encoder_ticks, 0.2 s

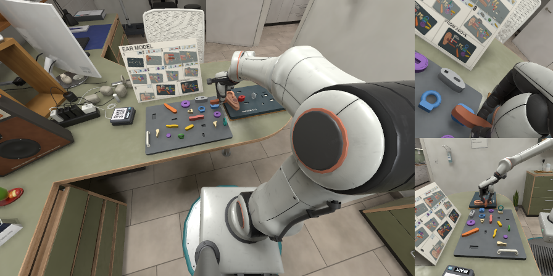R joints -5 -2 117 2 31 -23, 611 86 96, 3 1 -100, 98 21 3, 3, tips 21 49 176, 22 83 178, 9 64 89, -14 60 80, -31 60 72. Torso joints 297. Camera 12 157 602, 56 0 -83, 0 -100 0
1993,2031,3374,2074,2401,1792,3,21,49,176,22,83,178,9,64,89,-14,60,80,-31,60,72,297

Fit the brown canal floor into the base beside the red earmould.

2070,2051,3353,2160,2415,1644,0,23,63,172,25,71,174,9,64,89,-15,61,80,-31,60,72,297
